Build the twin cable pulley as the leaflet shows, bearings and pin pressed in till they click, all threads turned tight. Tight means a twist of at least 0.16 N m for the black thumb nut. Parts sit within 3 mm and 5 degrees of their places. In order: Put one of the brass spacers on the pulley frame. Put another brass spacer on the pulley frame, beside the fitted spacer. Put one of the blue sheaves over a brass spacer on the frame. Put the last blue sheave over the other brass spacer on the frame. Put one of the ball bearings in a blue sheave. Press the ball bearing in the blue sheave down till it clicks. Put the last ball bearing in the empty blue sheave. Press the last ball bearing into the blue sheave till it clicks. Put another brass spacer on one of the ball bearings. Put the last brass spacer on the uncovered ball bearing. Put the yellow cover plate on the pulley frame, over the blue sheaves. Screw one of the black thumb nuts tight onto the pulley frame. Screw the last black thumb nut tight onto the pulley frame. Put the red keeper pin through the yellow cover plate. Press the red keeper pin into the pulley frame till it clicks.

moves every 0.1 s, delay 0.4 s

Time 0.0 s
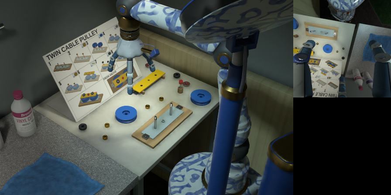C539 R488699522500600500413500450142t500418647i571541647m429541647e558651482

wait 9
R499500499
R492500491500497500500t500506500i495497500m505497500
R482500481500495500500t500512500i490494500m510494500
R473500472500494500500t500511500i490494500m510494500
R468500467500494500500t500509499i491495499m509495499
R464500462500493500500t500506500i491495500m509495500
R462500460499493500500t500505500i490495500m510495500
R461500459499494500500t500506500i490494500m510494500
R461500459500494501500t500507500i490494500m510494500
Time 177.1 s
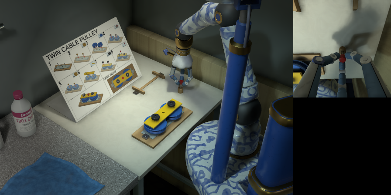C539 R539769608500600500594500534016t500485647i515508647m486508647e569658550

Rm524486483
hold
hold
R500489500
R499478499
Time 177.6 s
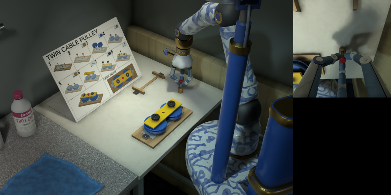C539 R539769608500600500594500534011t500488646i513507646m488507646e569658550

R495469492
R489466483
R483467472
R480471464
R480476458
R481480454
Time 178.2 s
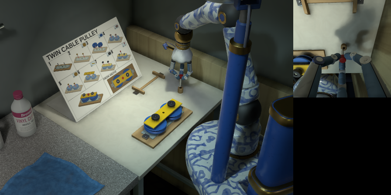C539 R537759606500600500594500534011t500488646i513507646m488507646e571656546

R481485452
R482491451
R483496451
R484500451
R486505456
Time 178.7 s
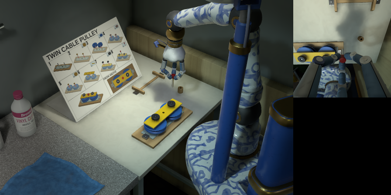C539 R528746587500600501594500534011t500488646i513507646m488507646e578651531

R489510463
R493513476
R496512488
R499508496
R500503499
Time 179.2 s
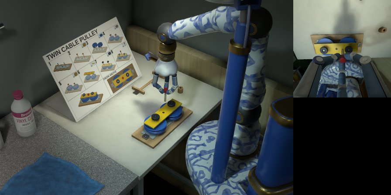C539 R519745559500600501594500534011t500488646i513507646m488507646e583650522

hold
hold
hold
R500501501
R500503501
R500504501
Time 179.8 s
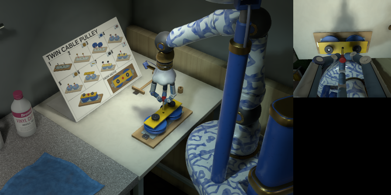C539 R517749554500600500594500534011t500488646i513507646m488507646e582650522

R500504501
R500504501
R501504500
R501503500
R500503500
hold
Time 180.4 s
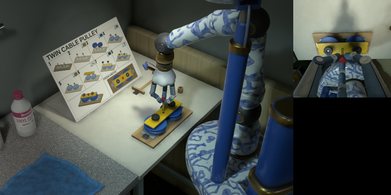C539 R517751554500600500594500534011t500488646i513507646m488507646e581650522

R500502500
R500503500
R500505500i476485483m524487484
R500500500
hold
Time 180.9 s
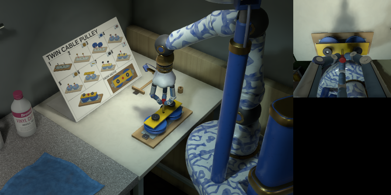C539 R517753554500600500594500534011t500488646i513507646m488507646e581650523

hold
hold
hold
hold
hold
